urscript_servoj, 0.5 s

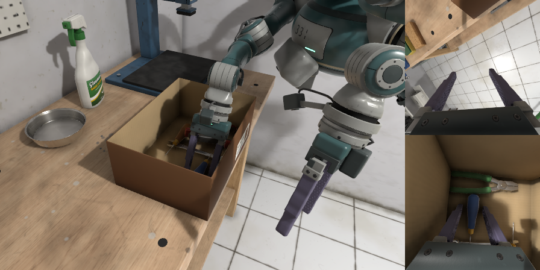R joints 68 -21 -65 32 -132 63 4, 461 122 900, 33 28 -90, 70 -71 3, 48. L joints 92 71 -83 101 -103 87 -37, 396 359 1023, 31 13 -94, -86 -38 -34, 80. Torso joints 576. Camera 638 529 1368, -32 -72 -62, -93 37 5
servoj([1.1932, -0.3608, -1.1296, 0.5552, -2.3026, 1.1079, 0.0708]) # right
rq_move(102) # right
servoj([1.6127, 1.2336, -1.4534, 1.7595, -1.8036, 1.5129, -0.6416]) # left
rq_move(0) # left
set_torso([0.576])

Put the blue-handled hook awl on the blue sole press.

servoj([1.1934, -0.3631, -1.1298, 0.5487, -2.3021, 1.1050, 0.0684]) # right
rq_move(255) # right
